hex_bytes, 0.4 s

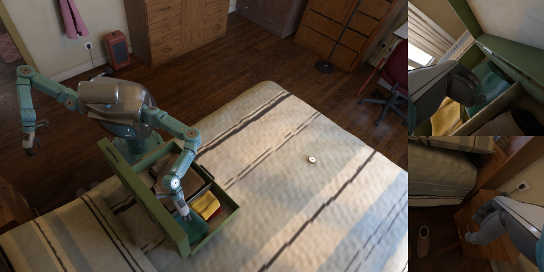R -881 1306 851, 1 100 6, -17 6 -98, 36, tips 15 21 124, 21 72 125, 4 72 125. L -16 1328 493, 2 100 -2, -65 3 76, 28, tips 15 -26 124, 21 -68 125, 4 -69 125. Base. Camera 1409, 6 79 61, 100 -7 0

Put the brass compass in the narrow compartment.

8008008008008008009DD8008008008008008008008008007FE8637B48147EB7E6B61800800800800800800800800800800800800
